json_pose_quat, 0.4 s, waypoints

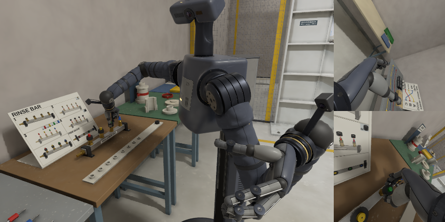R 437 -464 92, 2 -1 -100, -17 -99 1, 23, tips 13 25 124, 24 62 125, 6 64 125, -10 40 59, -21 40 54. L 221 496 362, 95 -30 5, -29 -90 33, 96, tips 15 12 123, 21 -106 124, 4 -106 125, -13 -107 122, -28 -104 102. Base. Camera 385 766 575, -22 -92 -33, -97 25 -3
{"right": {"position": [0.437, -0.464, 0.092], "rotation": [0.004, 0.996, -0.085, 0.009], "gripper": 0.023, "thumb": [0.013, 0.025, 0.124], "index": [0.024, 0.062, 0.125], "middle": [0.006, 0.064, 0.125], "ring": [-0.010, 0.040, 0.059], "little": [-0.021, 0.040, 0.054]}, "left": {"position": [0.221, 0.496, 0.362], "rotation": [0.228, 0.689, 0.014, 0.687], "gripper": 0.096, "thumb": [0.015, 0.012, 0.123], "index": [0.021, -0.106, 0.124], "middle": [0.004, -0.106, 0.125], "ring": [-0.013, -0.107, 0.122], "little": [-0.028, -0.104, 0.102]}, "base": [0.000, 0.000, 0.000]}

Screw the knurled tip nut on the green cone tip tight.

{"right": {"position": [0.436, -0.463, 0.092], "rotation": [0.004, 0.859, -0.511, 0.003], "gripper": 0.008, "thumb": [0.017, 0.044, 0.118], "index": [0.022, 0.051, 0.122], "middle": [0.006, 0.055, 0.121], "ring": [-0.010, 0.041, 0.057], "little": [-0.021, 0.041, 0.052]}, "left": {"position": [0.221, 0.495, 0.362]}, "base": [0.000, 0.000, 0.001]}
